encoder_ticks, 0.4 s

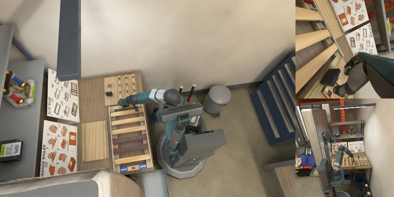R joints -59 27 113 -3 -37, 362 493 114, 41 -2 -91, 4 100 -1, 42, tips 15 7 124, 15 86 125, 6 43 74. Torso joints 593. Base. Camera -307 342 1640, 40 -3 -91, -15 -99 -3
1373,2361,3330,2014,1629,42,15,7,124,15,86,125,6,43,74,593,0,0,2048

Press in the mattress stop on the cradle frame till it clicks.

1385,2374,3271,2081,1804,42,15,8,124,15,86,125,6,43,74,593,0,0,2048
